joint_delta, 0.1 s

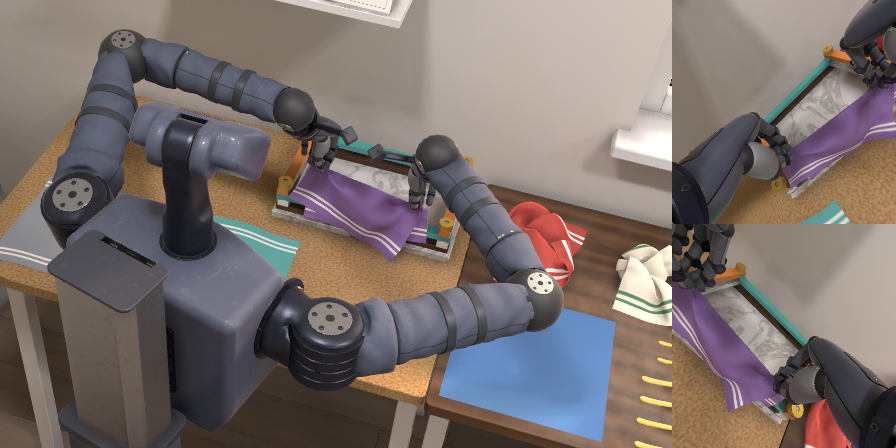R joints 87 42 -81 102 -112 67 -142, 586 -116 901, 0 0 -100, 90 43 0, 0, tips 16 37 125, 20 49 125, 5 48 125, -12 47 122, -28 82 109. L joints 105 30 -98 111 66 -83 88, 536 64 924, 0 0 -100, -100 -7 0, 0, tips 16 -45 122, 19 -59 126, 4 -59 124, -12 -54 122, -28 -55 109. Torso joints 563. Base. Camera -729 -630 2144, 65 33 -69, 52 -85 8

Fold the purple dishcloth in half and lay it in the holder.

R510502506496513509491501t503530486i499482492m500493496r500500500l500499500 Lt502481491i500518493m500504498r500499500l500500500 B500500500
